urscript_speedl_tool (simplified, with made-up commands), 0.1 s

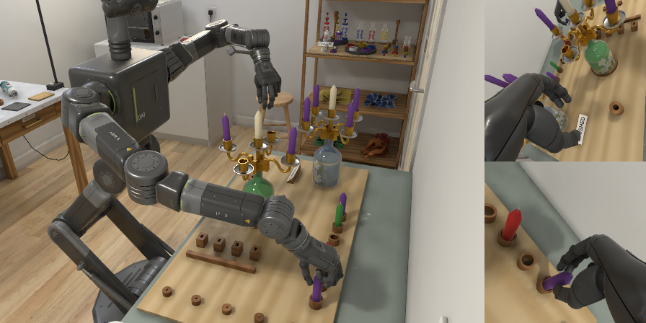R 168 720 732, 0 100 0, 100 0 -1, 21, tips 15 28 124, 24 63 126, 7 65 125, -10 40 66, -21 39 60. L 66 515 1370, 0 100 0, -32 0 95, 45, tips 15 -16 124, 24 -76 125, 6 -77 125, -10 -40 66, -22 -39 59. Base. Camera 1571, -1 48 88, 100 2 0

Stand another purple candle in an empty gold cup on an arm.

right: speedl(in_tool([0.000, 0.000, 0.000, 0.00, 0.00, 0.00]), a=5)
right: rq_move(221)
right: set_thumb([0.000, 0.011, 0.000])
right: set_index([0.000, -0.019, 0.000])
right: set_middle([0.000, -0.016, 0.000])
right: set_ring([0.000, 0.000, 0.000])
right: set_little([0.000, 0.000, 0.000])
left: speedl(in_tool([0.000, 0.000, 0.000, 0.00, 0.00, 0.00]), a=5)
left: rq_move(136)
left: set_thumb([0.000, 0.000, 0.000])
left: set_index([0.000, 0.000, 0.000])
left: set_middle([0.000, 0.000, 0.000])
left: set_ring([0.000, 0.000, 0.000])
left: set_little([0.000, 0.000, 0.000])
set_base([0.000, 0.000, 0.00])
